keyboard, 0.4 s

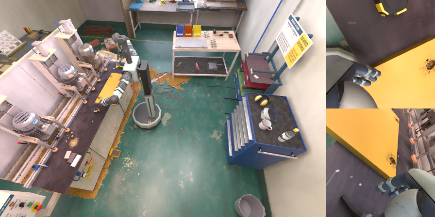R -748 1430 1860, 0 100 0, -48 0 -88, 45, tips 13 16 105, 17 72 108, 4 75 105, -11 81 103. L -818 1392 1106, -33 12 94, -3 -99 11, 81, tips 13 10 103, 17 -89 104, 4 -90 105, -10 -90 102. Base. Camera 2351, -3 82 57, 100 4 0

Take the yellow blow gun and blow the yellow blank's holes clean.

R> d2 w16 q13 z24 thumb -2 -33 2 index 1 15 -3 middle 0 10 0 L> a4 r2 s1 i3 q2 j1
